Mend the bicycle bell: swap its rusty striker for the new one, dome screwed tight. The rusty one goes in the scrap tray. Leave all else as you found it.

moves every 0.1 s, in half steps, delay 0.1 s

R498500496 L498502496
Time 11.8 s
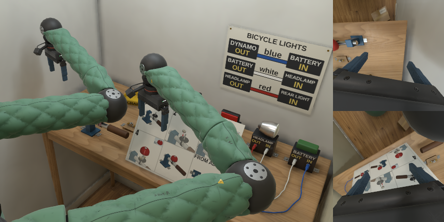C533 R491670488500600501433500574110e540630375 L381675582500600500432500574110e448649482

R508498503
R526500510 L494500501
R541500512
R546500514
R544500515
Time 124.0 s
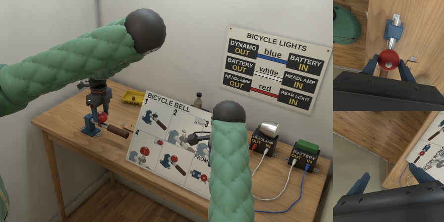C533 R540670419500600500481500598110e507629296 L433705543500600500562500578056e474571455

L497502505500612500500
L497502505500616500500e507512497
L497502505500616500500
L497502505500618500500
L498502506500616500500e507514500
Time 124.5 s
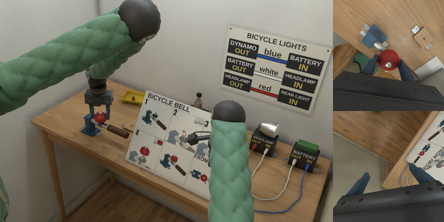C533 R540670419500600500481500598110e507629296 L433705543500600500599500486056e470565458

L498502506501616498500
L498502506501614498500
L498500506501614498500e506510502
L499500504499614497500
L499500504499616497500e500504510
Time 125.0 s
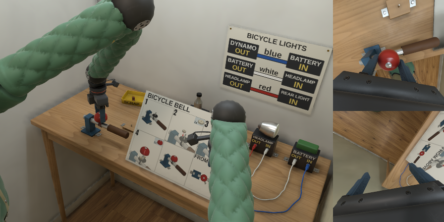C533 R540670419500600500481500598110e507629296 L433705543499600500536500407056e465558463

L499500504499614497500
L501500503498600499500e500506510
L501500503498582499500
L501500503499572497490
L498500503501568498490
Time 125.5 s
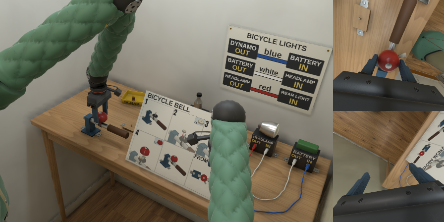C533 R540670420500600500481500598110e507629296 L433705543499600500452499412058e458550470

L498500503501548498490
L497500505501520498490
hold
hold
hold
hold
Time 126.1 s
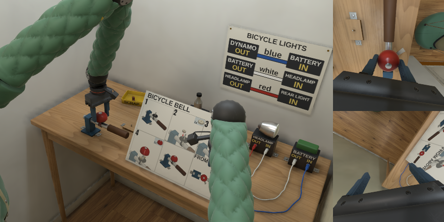C533 R540670420500600500481500598110e507629296 L433705543500600500431500428056e454546474

L498500503501502498510
hold
hold
hold
L494486501500502500540
L494452501500502500540
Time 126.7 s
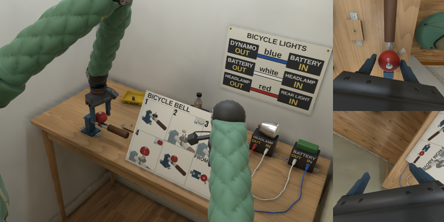C533 R540670420500600500481500598110e507629296 L434705543500600500430500428066e454546474

L496424499501500498523
L496414499
L496420499
L496434502
L498452503
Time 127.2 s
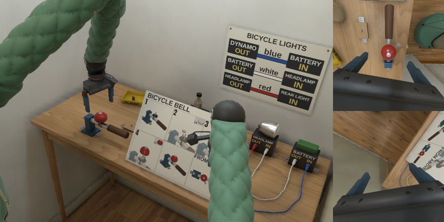C533 R540670419500600500481500598110e507629296 L433688543501600500430500429110e449537461

L498476503
hold
hold
hold
hold
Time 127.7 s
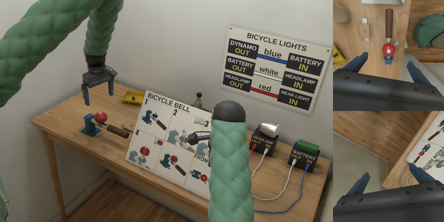C533 R540670420500600500481500598110e507629296 L433681543500600500430500429110e448535456

hold
L496498502
hold
hold
hold
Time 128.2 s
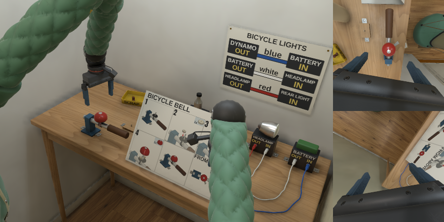C533 R540670420500600500481500598110e507629296 L433681543501600500430500429110e448535456

hold
hold
hold
hold
hold
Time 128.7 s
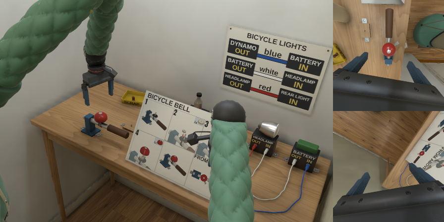C533 R540670420500600500481500598110e507629296 L433681543501600500430500429110e448535456

done
